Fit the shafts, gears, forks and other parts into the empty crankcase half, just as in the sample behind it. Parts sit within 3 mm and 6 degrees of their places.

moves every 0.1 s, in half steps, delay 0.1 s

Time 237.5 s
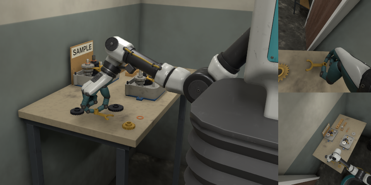C521 R469612478501600500415501448004t518533606i518559608m506544563r490541557l478541552e551574448

R500496497r500501499l500501499
hold
R501494499500502500500
R508482506501510501500
R515468514504518502500
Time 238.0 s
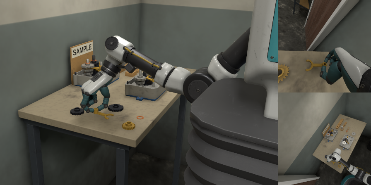C521 R470611479500600500413501450004t518533606i518559608m506544563r490542556l478542551e552574448

R521468521504528502500
R527476527506534500500
R529482530506538500500
R529482530506540500500
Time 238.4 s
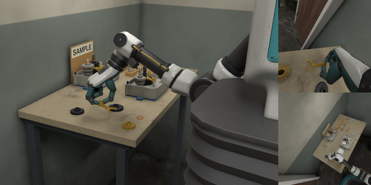C521 R474607484500600503405501468004t518533606i518559608m506544563r490542556l478542551e556577447

R529482530506538500500
R528480529507538502500
R528482529508538501500
R528482529507538499500
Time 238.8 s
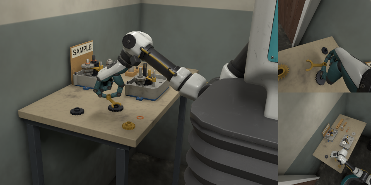C521 R481603492501600508400501499004t518533606i518559608m506544563r490542556l478542551e563581444

R528482529506538500500
R528482529506538500500
R529482530507538502500
R526480530507538502500
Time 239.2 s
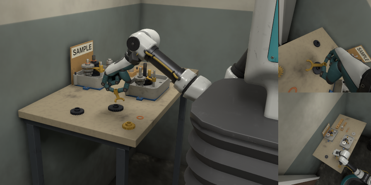C521 R487600499503599512404500527004t518533606i518559608m506544563r490542556l478542551e566582443

R526482530507538499500
R528482529507538499500
R528482529506538500500
R529482530507538502500
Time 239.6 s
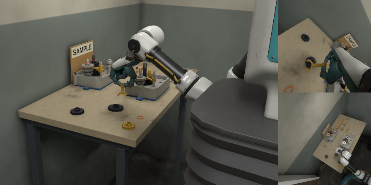C521 R492597505506599514413498549004t518533606i518559608m506544563r490542556l478542551e566582442

R528480531508538501500
R526480530507538499500
R526480530506538500500
R526482530506538500500
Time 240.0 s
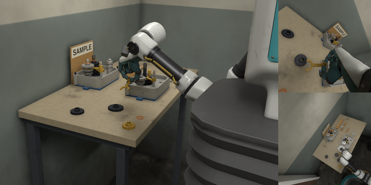C521 R498593513510598517433494574004t518533606i518559608m506544563r490542556l478542551e566582443

R529482530507538499500
R529480530508538501500
R528480531507538502500
R526480530506540500500
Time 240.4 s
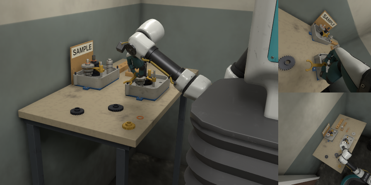C521 R504590520514597518456490589004t518533606i518559608m506544563r490542556l478542551e565581446

R526482530506538500500
R526482530507538499500
R529482530507538499500
R529480530507538502500
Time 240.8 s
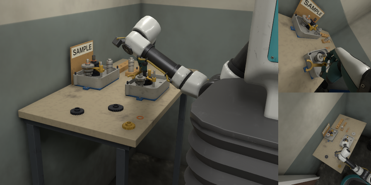C521 R510587527519597518482486597004t518533606i518559608m506544563r490542556l478542551e563579451

R528480531507538502500
R528480531506540500500
R526480530506538500500
R526480530506538500500
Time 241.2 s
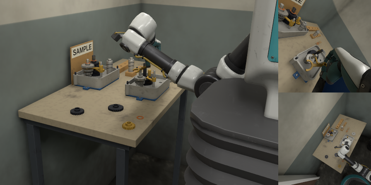C521 R516584534523596516510481598004t518533606i518559608m506544563r490542556l478542551e560575458

R528482531506538500500
R528486529506536500500
R521510521506528500500i504481487m500501500r499501500
R515530514506518500500
